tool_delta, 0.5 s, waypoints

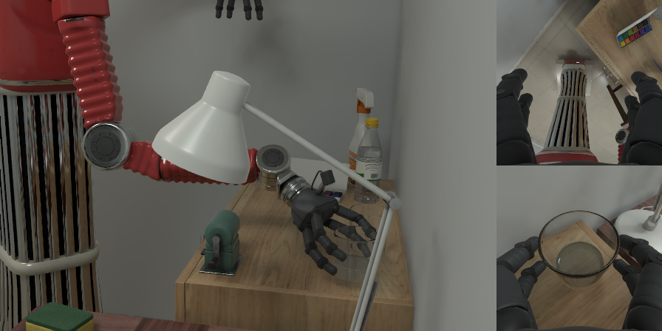R 202 433 1041, 62 50 -61, -70 0 -71, 95, tips 18 -56 147, 18 56 146, -18 56 147, -18 -56 147. L -26 28 1741, 0 100 0, 57 0 -82, 126, tips 18 74 147, 18 -74 147, -18 -74 147, -18 74 147. Camera 487, 1 25 97, 100 -2 0

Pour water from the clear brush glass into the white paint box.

R500500500500500500473t500513500i500484501m500485500r500515500 L500500500
